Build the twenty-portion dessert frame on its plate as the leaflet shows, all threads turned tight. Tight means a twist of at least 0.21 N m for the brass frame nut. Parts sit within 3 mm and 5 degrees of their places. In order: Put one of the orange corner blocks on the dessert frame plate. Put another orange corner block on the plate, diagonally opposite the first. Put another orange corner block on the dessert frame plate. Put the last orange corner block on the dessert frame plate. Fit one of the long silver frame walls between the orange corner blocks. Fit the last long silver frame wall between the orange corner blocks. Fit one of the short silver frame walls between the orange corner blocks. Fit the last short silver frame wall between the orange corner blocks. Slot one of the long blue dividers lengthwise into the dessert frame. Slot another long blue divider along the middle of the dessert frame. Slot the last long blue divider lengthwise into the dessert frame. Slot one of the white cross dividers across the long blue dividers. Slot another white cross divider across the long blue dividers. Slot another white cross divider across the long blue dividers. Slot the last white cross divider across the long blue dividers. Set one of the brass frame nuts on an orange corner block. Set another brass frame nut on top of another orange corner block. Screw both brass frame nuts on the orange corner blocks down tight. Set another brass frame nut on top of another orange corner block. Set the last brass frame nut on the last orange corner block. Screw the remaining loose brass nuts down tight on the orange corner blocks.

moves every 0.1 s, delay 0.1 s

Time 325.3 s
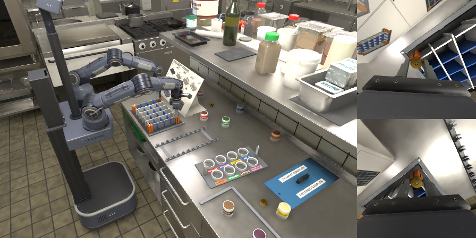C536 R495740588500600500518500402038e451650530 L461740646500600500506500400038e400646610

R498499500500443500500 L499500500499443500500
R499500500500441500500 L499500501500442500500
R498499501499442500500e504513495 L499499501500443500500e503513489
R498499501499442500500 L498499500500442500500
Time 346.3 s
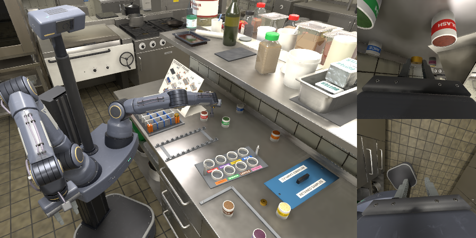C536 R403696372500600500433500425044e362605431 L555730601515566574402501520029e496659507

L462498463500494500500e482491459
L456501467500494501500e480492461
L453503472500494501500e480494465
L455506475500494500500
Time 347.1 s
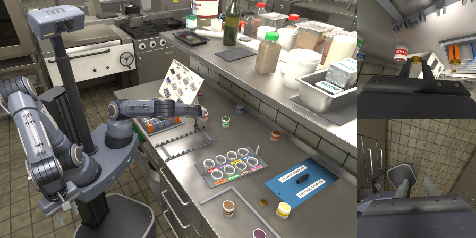C536 R403696372500600500433500425044e363604431 L524738579504566575400500505029e482658481

L492530497
L494525499
L496519500
L498513500
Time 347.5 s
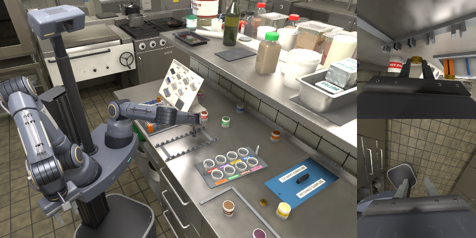C536 R403696372500600500433500425044e362604431 L522749578504566575400500505029e484665480

L499510500
L499508500
L500504500e500508497
L500501500e499504497
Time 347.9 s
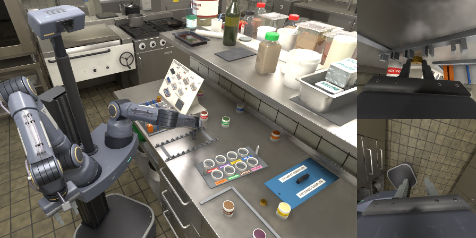C536 R403696372500600500433500425044e363605431 L522753578504566575400500505029e485669480

hold
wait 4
L499500502
hold
hold
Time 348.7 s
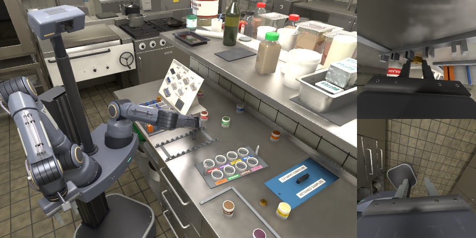C536 R403696372500600500433500425044e362605431 L522753578504566575400500505029e485669480

hold
L500500501500500499515
hold
hold
hold
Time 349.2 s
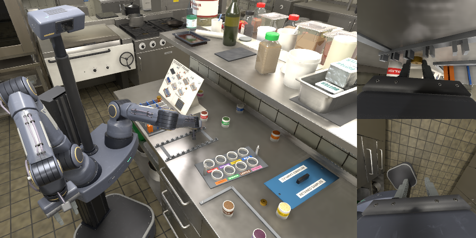C536 R403696372500600500433500425044e362605431 L522753578504566575400501505036e485669480

hold
L499500500
L499499500498500500500
L499498500494501501500
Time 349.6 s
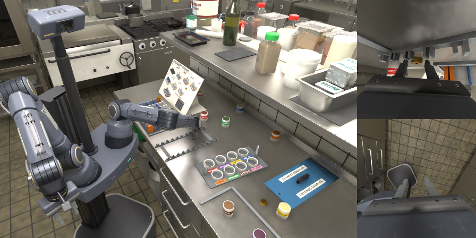C536 R403696372500600500433500425044e362605431 L522753578504566575400501505044e485668480

L499497501490501501500
L499497501488501501500
L499497501486502501500
L499496500485502501500
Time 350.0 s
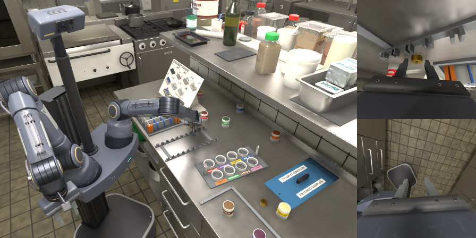C536 R403696372500600500433500425044e362605431 L522752578504578562400500507044e487653494

L499496500484501502500
L499497499483502502500
L500498499483502501500
L499498499483501501500
